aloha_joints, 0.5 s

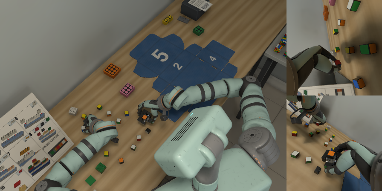R joints 64 54 -57 123 70 -73 86, 466 -49 82, -12 28 -95, 92 40 0, 50, tips 11 8 104, 20 71 105, 5 71 105. L joints 64 50 -63 111 50 -108 71, 566 199 48, 24 60 -77, -93 37 0, 6, tips 13 -27 105, 13 -53 105, 6 -38 53. Torso joints 184. Base. Camera -49 246 1185, 47 -26 -84, -49 -87 -1
[1.114, 0.865, -1.094, 1.936, 0.880, -1.894, 1.245, 0.07, 0.013, -0.027, 0.105, 0.013, -0.053, 0.105, 0.006, -0.038, 0.053, 1.123, 0.942, -0.994, 2.149, 1.216, -1.277, 1.495, 0.62, 0.011, 0.008, 0.104, 0.020, 0.071, 0.105, 0.005, 0.071, 0.105, 0.184, 0.000, 0.000, 0.000]

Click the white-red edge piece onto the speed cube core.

[1.113, 0.864, -1.095, 1.935, 0.880, -1.893, 1.245, 0.00, 0.014, -0.039, 0.101, 0.015, -0.042, 0.102, 0.006, -0.037, 0.053, 1.131, 0.943, -0.985, 2.118, 1.236, -1.253, 1.459, 0.43, 0.016, 0.050, 0.090, 0.018, 0.048, 0.101, 0.005, 0.050, 0.099, 0.184, 0.000, 0.000, 0.000]
